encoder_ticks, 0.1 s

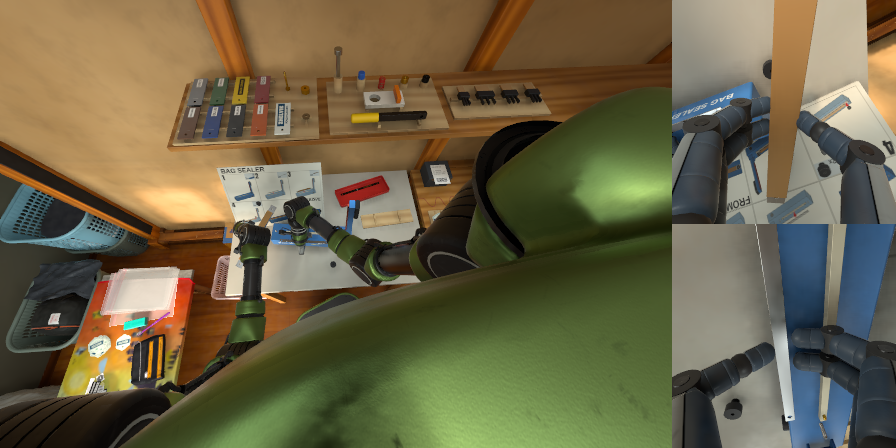R joints -20 9 69 25 -100 50, 446 -57 58, 10 -7 -99, 86 -50 12, 13, tips 0 -16 130, 12 14 130, -12 14 130. L joints -22 -2 91 -42 -58 -106, 531 114 133, 24 -5 -97, 79 59 16, 19, tips 0 19 144, 12 -18 146, -12 -18 146. Torso joints 815. Base. Head -27 66. Camera 86 -27 997, 36 -19 -91, -46 -89 0
1825,2156,2834,2331,906,2612,13,0,-16,130,12,14,130,-12,14,130,1798,2026,3085,1566,1384,846,19,0,19,144,12,-18,146,-12,-18,146,815,0,0,2048,1737,2799

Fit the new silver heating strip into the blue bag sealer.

1826,2157,2832,2331,906,2611,9,0,-11,130,12,10,131,-12,12,131,1798,2026,3086,1566,1383,845,5,0,-10,130,12,6,136,-12,8,134,815,0,0,2048,1737,2799
